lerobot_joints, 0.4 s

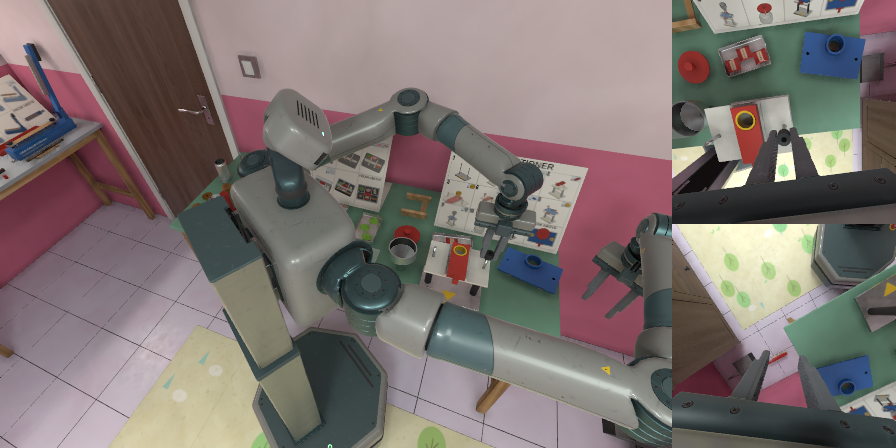R joints 93 64 -89 93 -89 94 -146, 610 -469 198, 0 0 -100, 8 100 0, 49. L joints 104 -13 -98 80 105 -82 126, 510 -216 215, 0 0 -100, 57 -82 0, 21. Torso joints 702. Base. Camera -127 -495 987, 34 60 -73, 83 -56 -7
{"right_j1.pos": 93.3, "right_j2.pos": 64.1, "right_j3.pos": -88.5, "right_j4.pos": 93.3, "right_j5.pos": -88.5, "right_j6.pos": 93.8, "right_j7.pos": -146.2, "right_grip.pos": 38, "left_j1.pos": 104.4, "left_j2.pos": -13.1, "left_j3.pos": -98.1, "left_j4.pos": 79.8, "left_j5.pos": 105.5, "left_j6.pos": -82.2, "left_j7.pos": 125.8, "left_grip.pos": 16, "t1.pos": 702.3, "forward.pos": 0.0, "left.pos": 0.0, "turn_left.pos": 0.0}

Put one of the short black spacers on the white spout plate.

{"right_j1.pos": 93.3, "right_j2.pos": 64.1, "right_j3.pos": -88.5, "right_j4.pos": 93.3, "right_j5.pos": -88.5, "right_j6.pos": 93.8, "right_j7.pos": -146.2, "right_grip.pos": 38, "left_j1.pos": 103.5, "left_j2.pos": -13.2, "left_j3.pos": -98.7, "left_j4.pos": 80.0, "left_j5.pos": 104.6, "left_j6.pos": -81.5, "left_j7.pos": 126.1, "left_grip.pos": 0, "t1.pos": 702.3, "forward.pos": 0.0, "left.pos": 0.1, "turn_left.pos": 0.0}
